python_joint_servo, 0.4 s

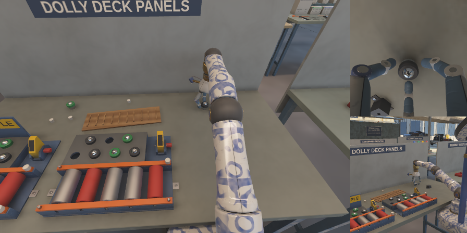R joints 2 57 -7 34 6 89 58, 683 -43 880, -1 0 -100, 44 -90 -1, 55, tips 0 -36 147, 31 18 146, -31 18 147. Torso joints 390. Base. Camera 23 147 1419, 73 -3 -69, -5 -100 0
arm.servo_j([0.033, 0.995, -0.120, 0.602, 0.103, 1.556, 1.014])
arm.gripper.move(0.055)
arm.move_thumb(0.000, -0.036, 0.147)
arm.move_index(0.031, 0.018, 0.146)
arm.move_middle(-0.031, 0.018, 0.147)
torso.move(0.390)
base.move(0.000, 0.000, 0.000)

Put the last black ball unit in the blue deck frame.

arm.servo_j([0.033, 0.998, -0.120, 0.602, 0.103, 1.555, 1.014])
arm.gripper.move(0.056)
arm.move_thumb(0.000, -0.035, 0.147)
arm.move_index(0.032, 0.018, 0.146)
